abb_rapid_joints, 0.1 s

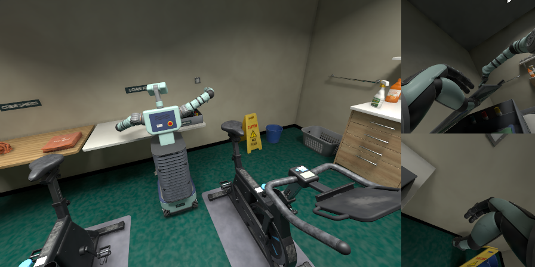R joints 55 119 -53 89 115 -46 30, 502 -613 202, 12 -4 -99, 93 -34 12, 44, tips 13 11 105, 18 67 105, 3 67 105. L joints 55 55 -51 133 -5 6 87, 354 -39 200, -12 -91 -40, -27 42 -87, 20, tips 12 -23 105, 18 -56 106, 3 -56 105. Torso joints 161. Base. Camera -1497 46 822, 86 -23 -46, -30 -95 -8
T_ROB_R: MoveAbsJ [55.0,118.7,-52.9,89.3,114.7,-45.5,29.9], vmax, fine, tool0;
T_ROB_R: g_MoveTo 43.7;
T_ROB_R: Set_thumb [12.6,11.1,104.6];
T_ROB_R: Set_index [18.0,67.3,105.4];
T_ROB_R: Set_middle [3.2,67.4,105.1];
T_ROB_L: MoveAbsJ [54.6,55.5,-51.2,133.5,-4.6,6.3,87.2], vmax, fine, tool0;
T_ROB_L: g_MoveTo 20.2;
T_ROB_L: Set_thumb [12.3,-23.2,104.6];
T_ROB_L: Set_index [17.8,-56.0,105.5];
T_ROB_L: Set_middle [3.3,-55.8,105.4];
Set_torso [160.8];
Set_base [0.0,0.0,0.0];

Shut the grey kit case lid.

T_ROB_R: g_MoveTo 44.4;
T_ROB_R: Set_thumb [12.7,10.4,104.6];
T_ROB_R: Set_index [17.9,67.7,105.4];
T_ROB_R: Set_middle [3.3,67.8,105.0];
T_ROB_L: MoveAbsJ [51.3,54.4,-51.7,132.9,-8.5,8.7,82.4], vmax, fine, tool0;
T_ROB_L: g_MoveTo 17.6;
T_ROB_L: Set_thumb [12.6,-25.1,104.3];
T_ROB_L: Set_index [17.8,-56.1,105.5];
T_ROB_L: Set_middle [3.4,-55.9,105.5];
Set_base [0.0,-0.1,0.0];
